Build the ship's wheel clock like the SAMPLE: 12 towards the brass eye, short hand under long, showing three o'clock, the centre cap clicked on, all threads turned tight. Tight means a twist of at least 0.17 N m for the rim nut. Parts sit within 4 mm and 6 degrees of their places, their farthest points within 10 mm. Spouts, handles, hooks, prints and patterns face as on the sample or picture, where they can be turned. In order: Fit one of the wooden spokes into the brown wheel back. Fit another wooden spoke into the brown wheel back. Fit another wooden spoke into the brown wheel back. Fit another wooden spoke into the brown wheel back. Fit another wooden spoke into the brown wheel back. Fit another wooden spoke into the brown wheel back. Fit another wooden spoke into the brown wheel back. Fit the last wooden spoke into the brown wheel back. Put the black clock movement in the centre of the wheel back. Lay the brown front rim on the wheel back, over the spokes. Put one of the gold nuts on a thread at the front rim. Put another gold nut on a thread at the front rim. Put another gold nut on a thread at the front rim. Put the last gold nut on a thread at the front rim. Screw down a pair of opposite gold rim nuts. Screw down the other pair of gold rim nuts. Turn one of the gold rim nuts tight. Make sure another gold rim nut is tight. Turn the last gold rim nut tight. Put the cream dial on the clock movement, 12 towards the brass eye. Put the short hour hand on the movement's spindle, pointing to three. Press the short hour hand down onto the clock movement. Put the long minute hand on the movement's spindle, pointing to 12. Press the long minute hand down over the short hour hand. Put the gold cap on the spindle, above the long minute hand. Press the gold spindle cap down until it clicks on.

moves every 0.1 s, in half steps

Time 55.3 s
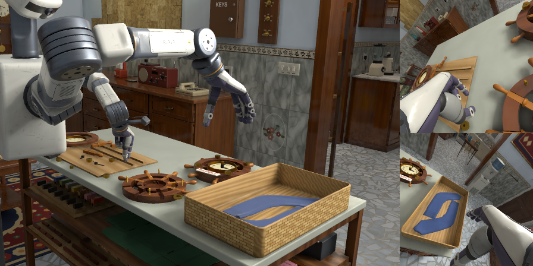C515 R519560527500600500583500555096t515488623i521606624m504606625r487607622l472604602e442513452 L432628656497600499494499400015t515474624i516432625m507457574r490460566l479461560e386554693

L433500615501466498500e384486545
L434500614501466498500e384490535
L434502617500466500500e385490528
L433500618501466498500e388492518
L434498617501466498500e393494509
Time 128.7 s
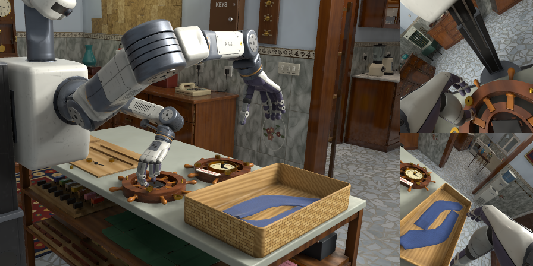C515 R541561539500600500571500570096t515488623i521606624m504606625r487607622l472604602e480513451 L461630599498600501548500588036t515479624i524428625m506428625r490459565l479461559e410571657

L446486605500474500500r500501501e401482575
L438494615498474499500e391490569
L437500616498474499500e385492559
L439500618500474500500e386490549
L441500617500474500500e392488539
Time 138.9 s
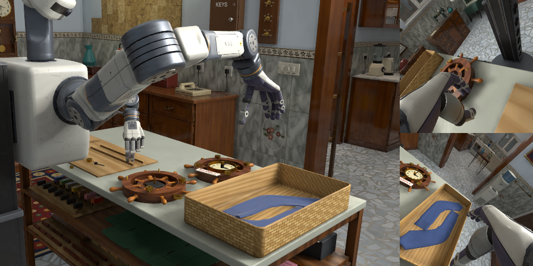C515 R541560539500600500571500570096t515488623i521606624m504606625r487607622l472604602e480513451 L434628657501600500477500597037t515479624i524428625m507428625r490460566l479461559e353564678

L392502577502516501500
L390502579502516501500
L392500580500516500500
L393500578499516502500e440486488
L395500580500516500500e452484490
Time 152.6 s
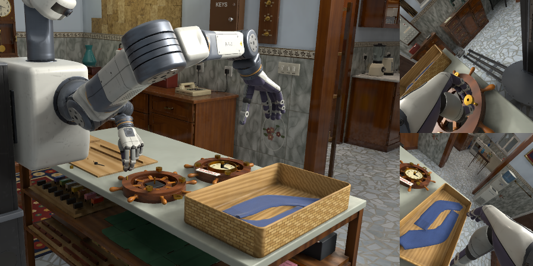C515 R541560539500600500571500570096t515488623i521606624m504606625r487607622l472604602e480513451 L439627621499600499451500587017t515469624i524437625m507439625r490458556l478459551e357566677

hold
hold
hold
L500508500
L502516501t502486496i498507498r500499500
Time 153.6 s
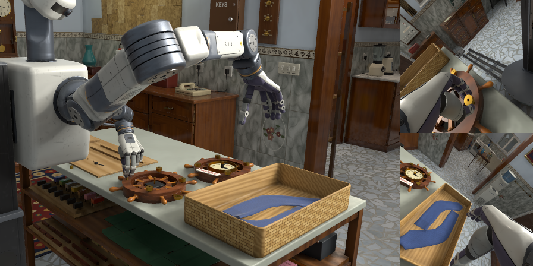C515 R541560539500600500571500570096t515488623i521606624m504606625r487607622l472604602e480513451 L439633621499600499451501587017t516469624i524437625m507439625r490457556l478459551e358569677

L500506500
L500504500
hold
hold
hold
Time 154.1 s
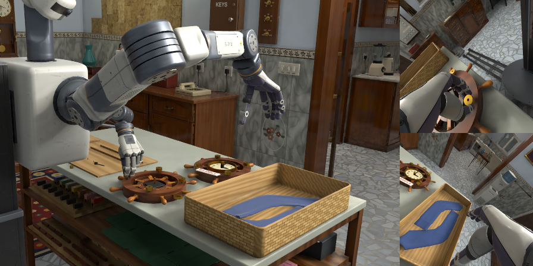C515 R541560539500600500571500570096t515488623i521606624m504606625r487607622l472604602e480513451 L439633621499600499451501587017t516469624i523437625m507439625r490457556l478459551e358569677

Lm499506498
Ri501500500r500492501l500499501
Ri502500500m501500500r500462496l502480507
Rm502500500r502438471l505448498
Ri502500500m502500500r502448450l507439471 L500500500
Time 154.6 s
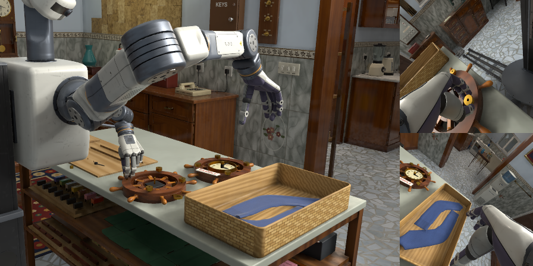C515 R541560539500600500571500570096t515488623i523605624m505606625r487564614l474578609e480513451 L439633621499600499451501587017t516469624i523437625m506439625r490457556l478459551e358569677

Rr503476452l505461452
Rl502488465
Rl500500484
Rl500501495
L500502500t500490497i499506498m501504499
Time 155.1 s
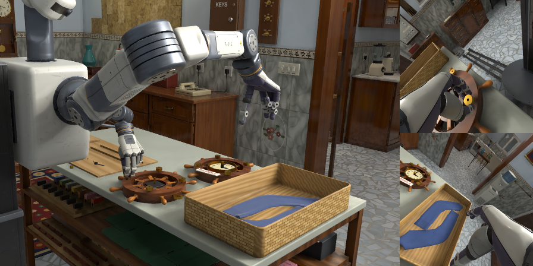C515 R541560539500600500571500570096t515488623i524605624m506606625r490540567l478539561e480513451 L439634622499600499451501587017t516469624i523437625m506439625r490457556l478459551e358569677

L500504500
L500506500
L500508500
Lt500495499i499503499m500502499
Lt501500500i500500501m499500500
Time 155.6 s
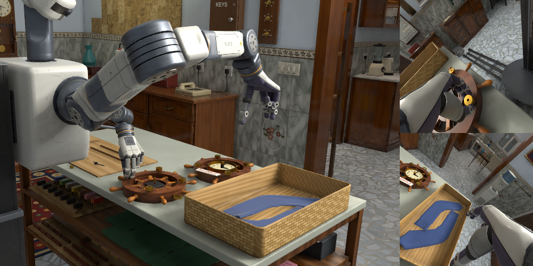C515 R541560539500600500571500570096t515488623i524605624m506606625r490540567l478539560e480513451 L440635622499600499451501587018t515470624i523437625m507438626r490457556l478459551e358570677

Lt500502500i500498500m500498500
Lt500504500i500496500m500496500
Lt500506500i500492500m500490500r500501502l500501502
Li500494500m500492499r500500504l501503503
Li500498500m500496499r500501504l500502505
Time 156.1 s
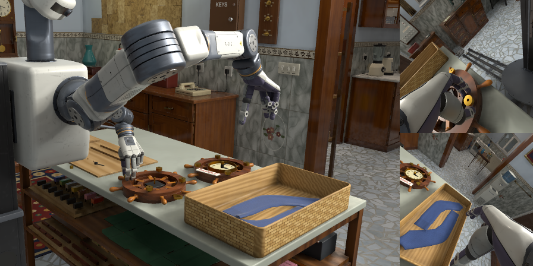C515 R541560539500600500571500570096t515488623i524605624m506606625r490540567l478539560e480513451 L439635622499600499451501587033t515476625i524429625m506429625r490457559l479461554e358570677

Ll500501503
Lr500503504l500500502
Lr500502504l501500502
L500492500r500501505
L498482499r500500502l501500502e500484503
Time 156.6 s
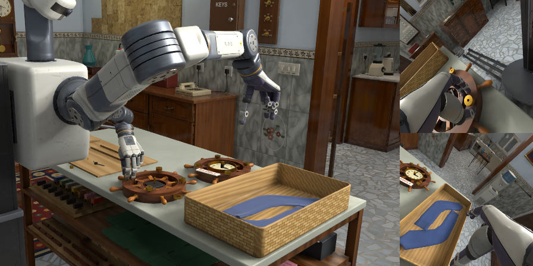C515 R541560539500600500571500570096t515488623i524605624m506606625r490540567l478539560e480513451 L439634622499600499451501587033t515477625i523430625m506429625r490460565l479461558e358570677

L498462499501500498500r500500502l500500502
L500442500503500497500
L500436500
L500446500501500498500
L500468500
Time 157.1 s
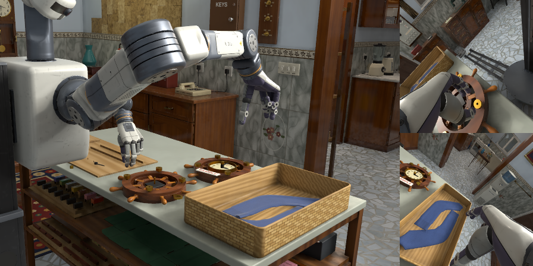C515 R541560539500600500571500570096t515488623i524605624m506606625r490540567l478539560e480513451 L439621621501600500451500587033t515477625i523430625m506429625r490460566l478461559e357564678

L500486500
L500496500
hold
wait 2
R500506497499498502500
R499518494499492504500
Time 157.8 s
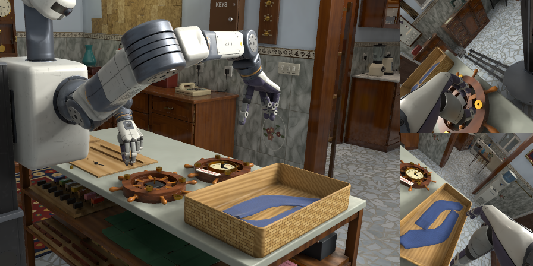C515 R541561539500600500570501571096t515488623i524605624m506606625r490540567l478539560e480513451 L439620621500600500451500587033t515477625i523430625m506429625r490460566l478461559e356563678

R499532492498486506500e516540490
R496546492498478509500e524558489
R493556497497470510500e532568492
R487566503496462512500e538576497
R480576515496452512500e546590504
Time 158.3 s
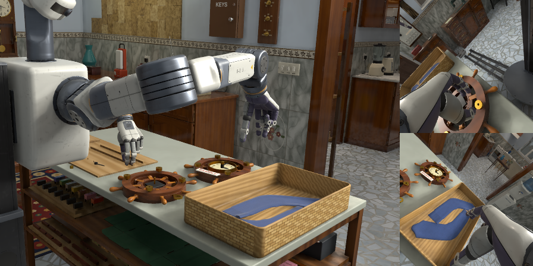C515 R539574538492600496551508586096t515488623i524605624m506606625r490540567l478539560e487527449 L439620621501600500451500587033t515477625i523430625m506429625r490460566l478461559e356563678

R473582530497442513500e555594518
R464584545500432513500e560600531
R456580557502424510500
R449570569505418507500
R442562579507412503500e565582573
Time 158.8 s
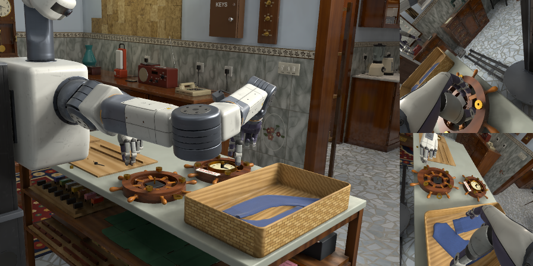C515 R528594551488599490489508599096t515488623i524605624m506606625r490540567l478539560e501551458 L439620621500600500451500587033t515477625i523430625m506429625r490460566l478461559e356563678

R438552586510408500500e562570586
R438538586511408499500e558548593
R433532583511410499500e552544598
R438520576514416496500e545528598
R443514567514424496500e535520590
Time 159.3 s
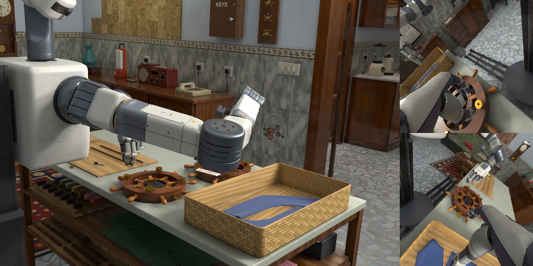C515 R512602571496600494423501564096t515488623i524605624m506606625r490540567l478539560e514564481 L439621621500600500451500587033t515477625i523430625m506429625r490460566l478461559e356563678

R449508557511432496500e529510582
R458504546508442496500e522504572
R468502533507454498500e514502555
R477502522506468499500e510498539
R487500513503482500500
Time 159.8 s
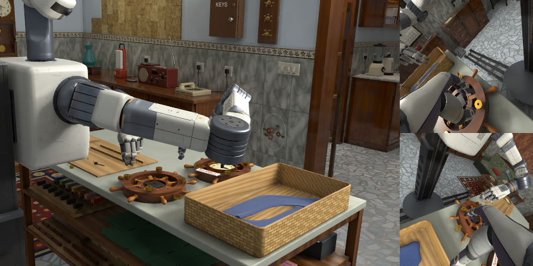C515 R503603580500600500404500527096t515488623i524605624m506606625r490540567l478539560e519566498 L439621621500600500451500587033t515477625i523430625m506429625r490460566l478461559e356563678

hold
hold
hold
hold
B500500499
B500500498
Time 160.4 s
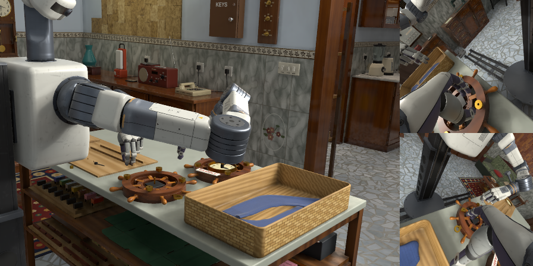C515 R503603581500600500403500525096t515488623i524605624m506606625r490540567l478539560e519565499 L439620621500600500451500587033t515477625i523430625m506429625r490460566l478461559e357563678

hold
hold
hold
R489504504500490500500t500505501i500493501m500494500 L511504509t500493500i500506500m500506500
R478508508500476500500t500512501i500485501m500488500 L525508523500502500500t500487500i500512500m500512500
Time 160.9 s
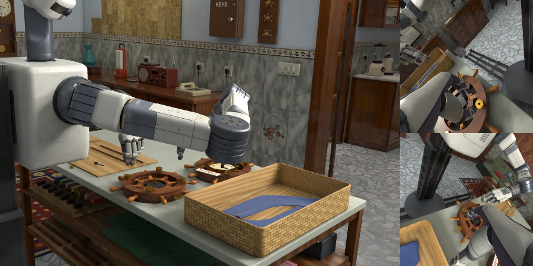C515 R502603581500600500402500522095t515491624i524600625m506603625r490540567l478539560e519566499 L441621622501600500452500587026t515473625i524433626m506432625r490460566l478461559e357563678

R459518516500454500500t500513501i500486500m500488500 L550514543500506500500i500511500m500512500
R443524523500438500500t500513500i500489500m500488500 L569520561500508500500t501491498i500504499m500504499r500500499
R431530529500426500500t500512500i500488500m500488500 L583524572500508500500t500498500i500503500m500503500
R428530529500422500500t500513500i500487500m500488500e498520598 L587524577500508500500t501491497i499506498m500505498r500500498l501500499e573514487
R426532528500420500500t500512500i500488500m500488500e495504601 L578522568500508500500t499501500i500502500m500502500r500500501l501500500e568508486
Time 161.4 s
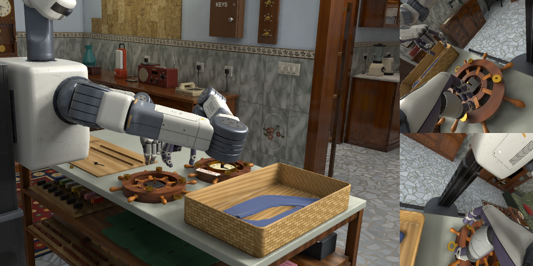C515 R486610586500600500406500465053t515512624i524578625m506582625r490540567l478539560e519571517 L459626639500600499458501591001t516460623i523445624m506444624r490460565l479461559e370567676

R426530528500420500500t500511500i500488500m500488500e494478603 L563518553501506498500t500494498i500503499m500503499r500500499
R425530527500420500500t500510500i500488500m500488500e490460608 L536516532501504498500t499504501i501497501m500498501r500500501l500500501
R425528527500420500500t500509500i500487500m500488500e483450610 L516514515t500504501
R427534526500422500500t500510500i500489500m500488500e473460610 Li500498501m500498501
R434542524500422500500t500510500i500494500m500489500e465462608 Lt500502501
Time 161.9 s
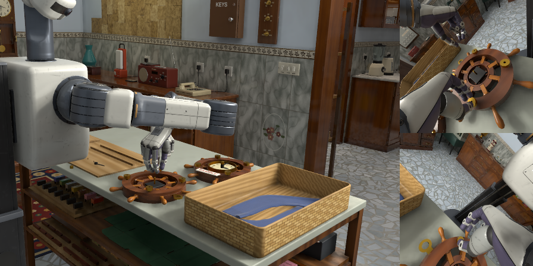C515 R468618593500600500451500413018t515528625i524560626m506563626r490540567l478539560e516562544 L465629645500600500460501592007t515464624i524442625m506442625r490460566l479461560e379569674

R452552518500428500500t500510500i500497500m500494500e462462595 L500500500
R471554510500436500500t500504500m500497500e466482570
R486546504499458502500t500500499e477502541
R494534501500476503500t500502500e488514518
R502516501e496506505
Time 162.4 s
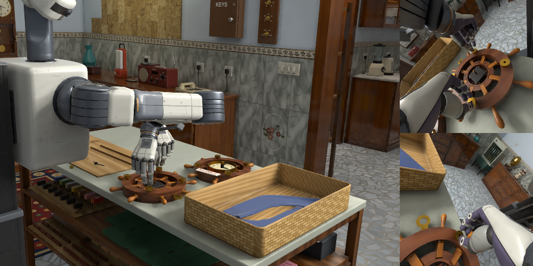C515 R462629595499600500489500401009t515534624i524558626m506558626r490540567l478539560e508559559 L465629645501600500460500592007t515464624i524442626m506442625r490460566l479461560e379569674

Re499504502
hold
hold
hold
R497516500 L500516500
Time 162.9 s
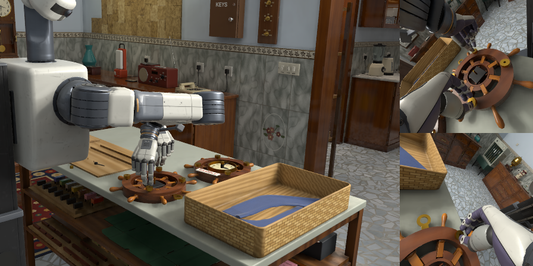C515 R462630595499600500489500401007t515536625i524558626m506558626r490540567l478539560e508560559 L465629645501600500460500592007t515464624i524442626m506442625r490460566l479461560e379569674

R496530499500508500500 L502530501500508500500
R496528499500542500500 L502530501500542500500
R500514500501580498500 L503514503502580501500e575502471
R503514500500604500500 L503512503502604501500m500498502e597498460
R504514501499608502500i499500500 L504512501502610501500e600494452
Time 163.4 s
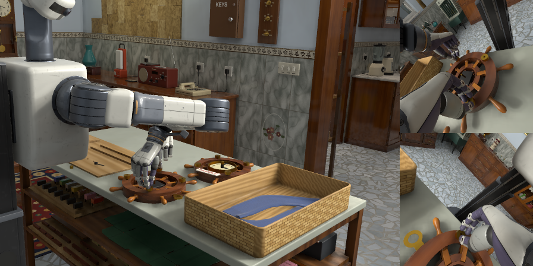C515 R461632594500600500440500420007t514535625i524558626m506556624r490540567l478539560e512563552 L465632645501600500513500599006t516464624i524442626m506445623r490460566l479461560e391571670

R504514501499612502500m500503502 L502512501502612501500m500496503e598490448
R504514498499612502500m501503502 L503512500502610501500t498501500m501494503
R504512498499612502500i500500499m501504502e528504399 L503512500500612503500m501493504
R504512495499612502500m501504503 L501512498500612503500
R504514495497610500500t503502499m500504503 L501510498502610501500t498500500m501492504
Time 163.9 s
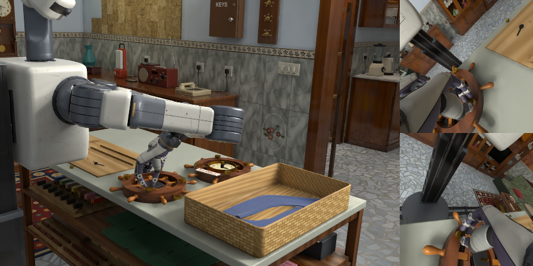C515 R462632595500600501400500502007t512535625i523558625m506557624r490540567l478539560e519564530 L466632645502600499588499548006t516465624i524442626m506446623r490460566l479461560e410567658

R502512494499604502500t504502499m500504503 L501510498502604501500m501491505e534482474
R501512493499568502500t505502499 L500510497500570503500t497500500m501490505e524482483
R501512493499530502500i500502500 Lm500489505e509496492
Rt502507498i500499500m500499500r500500499l501500499 L501512498502506501500m500489505
Rt502512497i500497499m500497499r500500497l501500497 Lm500488505
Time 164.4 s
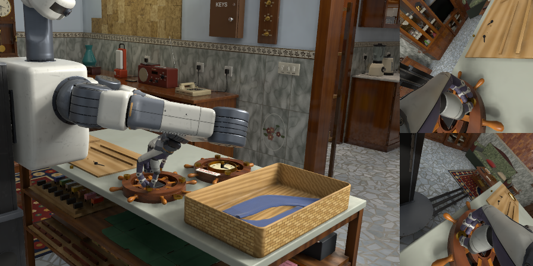C515 R462632595500600501409499540009t514534624i523558625m506557624r490540566l479539560e521563517 L466632645501600500599499510006t514464624i524442626m506445624r490460566l479461560e415564655

Rt502518494i499493498m500494498
R503506497t503520494m500493498r500500497l501500497 L500506500m501487506
R503492500t503517494r500500497l501500497 L500494500t500501501i501500499m501487506
R500486503497478500500t503513496i499496499m499500500r500500497 L500490500499478502500
R496486505500438500500t503508498i499497499m500503501r500500497l500500498e496502553 L499492502500438500500t502500500m501490504
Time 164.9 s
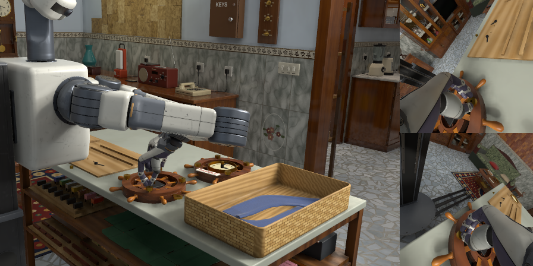C515 R463631594500600500405500531000t515545621i523554624m506553623r491540561l480539555e521563518 L466631644500600500598500520013t513465625i524442625m507433630r490460566l479461560e415564655

R497494503500406500500t500491503i501503502m500505503r500500502l500500502e492504581 L499498502500406500500i499500501m500504498e472514521
R497500503500394500500i501503501m501504502r500500503 L497500503500392500500i499500501m499509496
R499500502500392500500 L500500503498392499500m499509496
R497500500500390500500r500500502l500500502e474498600 L499500502498392499500e430514549
R498500499498390499500 L497500500498392499500
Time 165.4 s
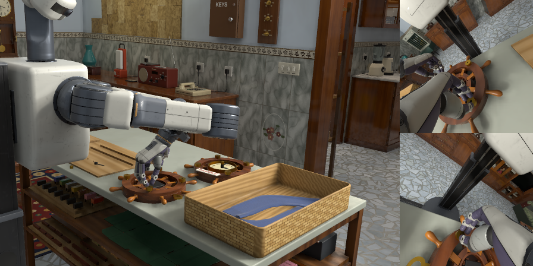C515 R462631595499600501418500443006t515536624i524558625m507558625r491539564l479539558e517564539 L466631645500600500543500590008t515464624i524442626m506442625r490460566l479461560e403569663

R497500500498390499500r499500502l500500502e466488593 L497500500500390500500
R497500500498392499500 L497500500498392499500
R500500500498390499500r500501501e465484575 L500500500498390499500e396502542
R501506498498414499500 L498506499498414499500
R500516500500454500500 L498514499500454497500
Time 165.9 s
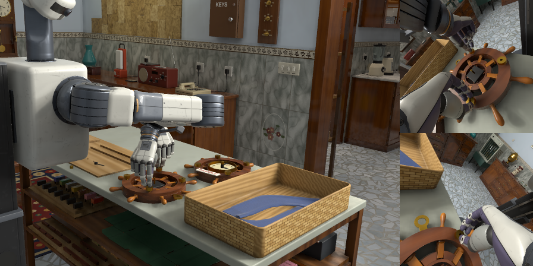C515 R462631595500600499487499401007t515536624i524558625m507558625r490540566l479539559e508561559 L465631645500600499462500592008t515464624i524442626m506442625r490460566l479461560e381570673

R501520498500510500500 L501518498501510498500
R503514500501562498500e518514465 L504514498501562498500
R504510501500596500500e529514441 L503512500502596501500
R506510502500610500500e535514425 L502510501502610501500m501497502
R504510501500612500500m500502502e535512415 L502510501502612501500m501495503
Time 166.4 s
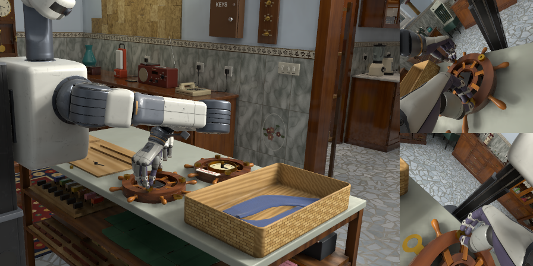C515 R461632595500600500433500425006t513536624i524558625m506556624r490540566l479539559e512564550 L466632645501600500521500598006t516465624i523442626m506446623r490460566l479461560e393571668

R506510499500614500500e534512404 L503510500502612501500t499499500
R506510499499614502500m500503502e530508399 L503510500500614503500m501494504
R507510498499612502500t503501500 L503508500500612503500m501493504
R507510498500610500500m500504503 L501508498502612501500m500492504e557482458
R505510497500612500500t504501500 L501510498502614501500t498499500i501500500m500491504e542478467
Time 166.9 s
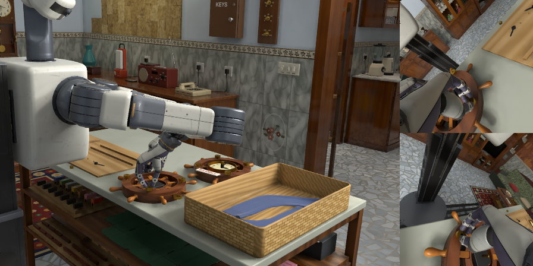C515 R462632595501600501400501510007t514535624i524558625m506557624r490540566l479539559e520565527 L466632645502600500591499541005t516464625i524442626m506446624r490460566l479461560e412567657

R503504497499590502500 L500504497502592501500m500490505
R503494497499552502500m500503503 L500494497500550503500
R503490500499496502500 L502490501500494503500m501490504
R502492501500442500500t499500500 L499492504499442502500t501501500i499500500
R497496503500406500500m500499499e492508581 L497496503500406500500m500502499e472514521
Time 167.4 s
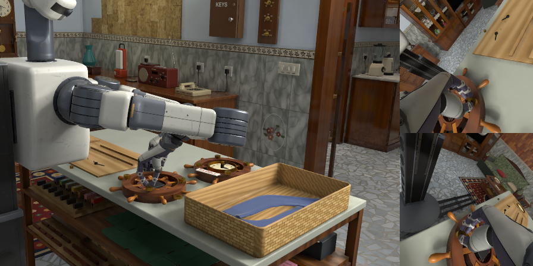C515 R463631594500600500403500524008t517536624i524558625m506560627r490540566l479539559e521564521 L466631644501600500596499528010t514464625i524442626m507435628r490460566l479461560e414565656

R497498503499394502500m500498498 L497500503500394500500m500506497
R497498503499390502500t499500500e480498605 L499500502500390500500
R499500502500392500500 L499502502498392499500m500503499e430514549
R497500500501392498500 L499500502498392499500
R498500499498390499500 L497498500498392499500
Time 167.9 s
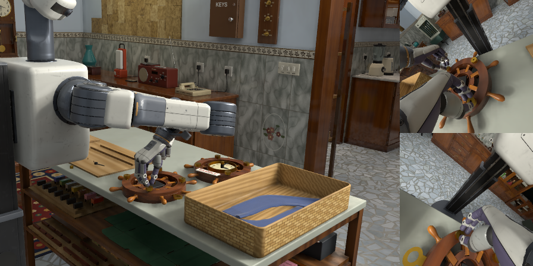C515 R462630595499600501429500429007t515536624i524558625m506558625r490540566l479539559e515564544 L466631645500600500526500597008t515464625i523442626m507441626r490460566l479461560e399569666

R498500499498390499500e465492582 L497500497498392499500
R500500500498390499500 L498500499498392499500
R500506500501414498500e470486556 L498506499498414499500e419498530
R500518500501454498500 L498514499498454499500
R501520498501510498500 L501518498501508498500
